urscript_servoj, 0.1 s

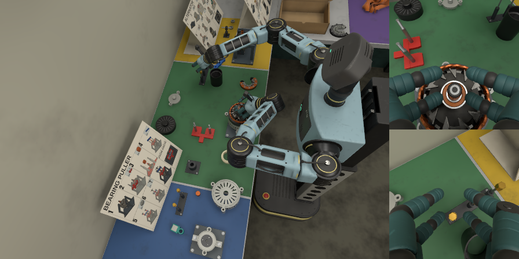R joints 81 52 -87 85 -132 71 -17, 646 -367 144, 52 -33 -79, -54 -84 0, 25, tips 19 -21 131, 19 21 131, -19 21 131, -19 -21 131. L joints 88 1 -104 118 -147 91 16, 391 -112 152, 73 -22 -65, -29 -96 0, 25, tips 19 21 109, 19 -21 109, -19 -21 109, -19 21 109. Torso joints 707. Base. Camera 333 563 1198, 21 -43 -88, -97 -22 -12
servoj([1.4195, 0.9059, -1.5251, 1.4814, -2.2952, 1.2459, -0.2952]) # right
rq_move(197) # right
set_thumb([0.019, -0.021, 0.131]) # right
set_index([0.019, 0.021, 0.131]) # right
set_middle([-0.019, 0.021, 0.131]) # right
set_ring([-0.019, -0.021, 0.131]) # right
servoj([1.5328, 0.0202, -1.8074, 2.0638, -2.5660, 1.5941, 0.2755]) # left
rq_move(198) # left
set_thumb([0.019, 0.021, 0.109]) # left
set_index([0.019, -0.021, 0.109]) # left
set_middle([-0.019, -0.021, 0.109]) # left
set_ring([-0.019, 0.021, 0.109]) # left
set_torso([0.707])
set_base([0.000, 0.000, 0.0000])

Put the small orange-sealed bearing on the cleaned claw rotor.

rq_move(196) # right
servoj([1.5325, 0.0202, -1.8098, 2.0631, -2.5694, 1.5934, 0.2772]) # left
rq_move(190) # left
set_thumb([0.019, 0.024, 0.110]) # left
set_index([0.019, -0.024, 0.110]) # left
set_middle([-0.019, -0.003, 0.097]) # left
set_ring([-0.019, 0.003, 0.096]) # left
set_base([0.000, 0.000, -0.0004])
